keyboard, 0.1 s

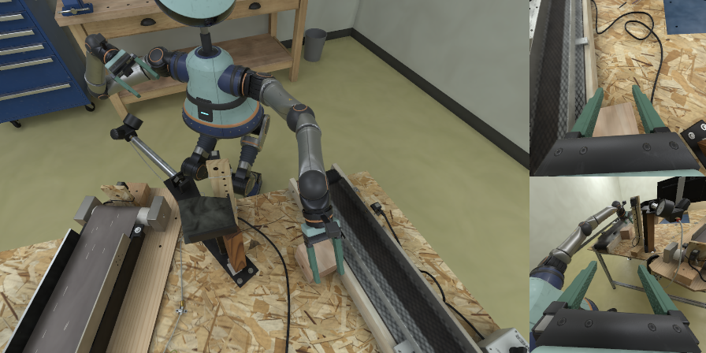R -380 484 726, 78 26 -57, -62 33 -71, 77. L 168 627 171, 22 73 -64, -95 2 -31, 53. Camera 1509, 1 80 59, 100 -2 0

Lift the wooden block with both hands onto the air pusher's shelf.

R> x40 L> d7 f6 s3 q3 x8
